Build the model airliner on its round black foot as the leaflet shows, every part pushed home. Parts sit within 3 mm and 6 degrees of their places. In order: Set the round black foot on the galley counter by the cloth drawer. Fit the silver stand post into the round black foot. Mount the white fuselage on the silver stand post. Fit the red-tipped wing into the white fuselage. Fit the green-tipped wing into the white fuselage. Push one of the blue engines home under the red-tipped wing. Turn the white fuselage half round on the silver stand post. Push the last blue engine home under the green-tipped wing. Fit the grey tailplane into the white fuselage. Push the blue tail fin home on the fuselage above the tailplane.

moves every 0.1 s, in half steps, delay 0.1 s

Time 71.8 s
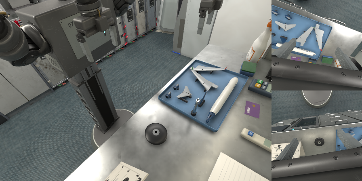C546 R464562363500600500561500579110e430483309 L573576419500600500562500579110e547496475

hold
B499500495
B496500481
R498500499 L498500499 B491500462
L496498495 B487501446
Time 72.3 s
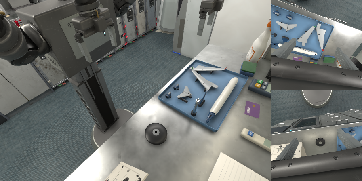C546 R461562363500600499564501577110e428483309 L573576415500600500564500577110e548496473

B486501438
R492498498 B485501435
B486501440
B488501450
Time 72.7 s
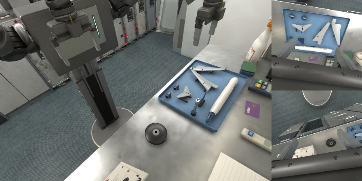C546 R443562359500600500577500564110e403483313 L562575390500600500577500564110e550496453

B492500466
B496500485
R504502500 L505502503
hold
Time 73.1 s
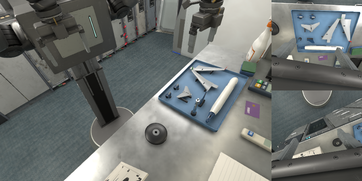C546 R435562359500600500582500558110e388483317 L557575380500600500582500557110e549496441

hold
hold
R497498501
hold
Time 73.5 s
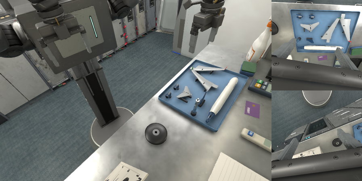C546 R436562359500600500582500558110e389484317 L558576381500600500582500557110e549496441

hold
L500500500
hold
hold
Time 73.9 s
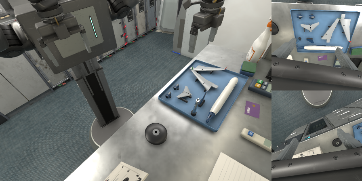C546 R436562359500600500582500558110e389483317 L558576381500600500582500557110e549496441

hold
L494504494500508500500
L489510487500520500500
L479520475500542500500
L469526464500560500500
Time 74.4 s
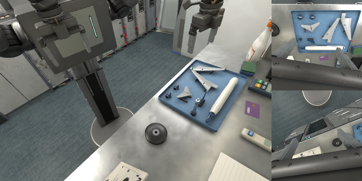C546 R436562359500600500582500558110e389483317 L557576380500600500585500553110e549496440

L459534453500578500500
L453540448500588500500
L450542444500596500500
L451544443500596500500
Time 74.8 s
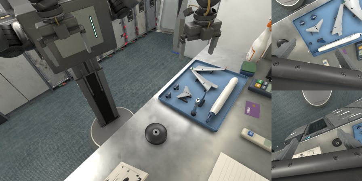C546 R436562359500600500582500558110e389483317 L550583372500600500600500508110e548497432

L449544442500596500500e494530438
L449544442498596499500e494534438
L448544443497596501500e485528438
L450542444500596500500e477520436
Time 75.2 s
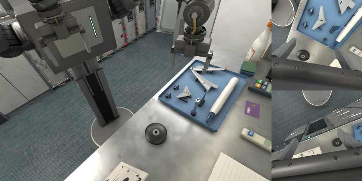C546 R436562359500600500582500558110e389483317 L541590362500600500589500454110e546502420

L450542444500596500500e478530434
L450542444500596500500
L450544444500596500500
L451544443500598500500
